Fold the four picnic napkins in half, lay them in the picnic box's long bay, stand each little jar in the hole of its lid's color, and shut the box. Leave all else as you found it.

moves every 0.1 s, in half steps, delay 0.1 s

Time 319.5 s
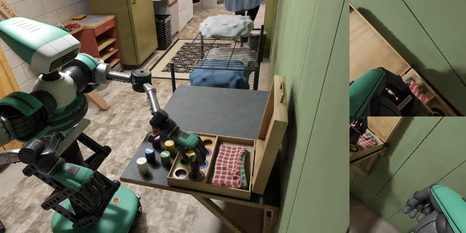C533 R424662388514599497597486481034t515522624i521571625m504572625r487572622l473573609e309626388 L505685444528595485418532548039t515486624i521431625m504432625r488437622l472434610e448641546

L504518499
L500518500500500500500
L498516501
L498510499
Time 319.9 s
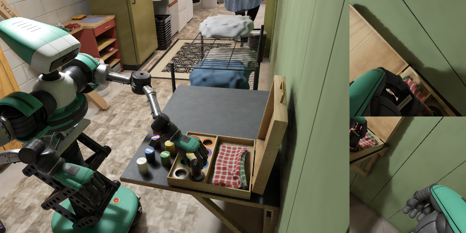C533 R424661388514599497597486481034t515522624i521571625m504572625r487572622l473573609e309626388 L506689443528595485418532548039t514486624i521431625m504432625r488437622l472434610e447644544

L500506500
hold
hold
hold
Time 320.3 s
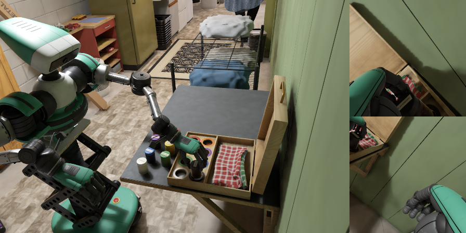C533 R424661388514599497597486481034t515522624i521571625m504572625r487572622l473573609e309626388 L506691443528595485418532548039t514486624i521431625m504432625r488437622l472434610e447645544

L500500500
hold
hold
L501502502
L501504502
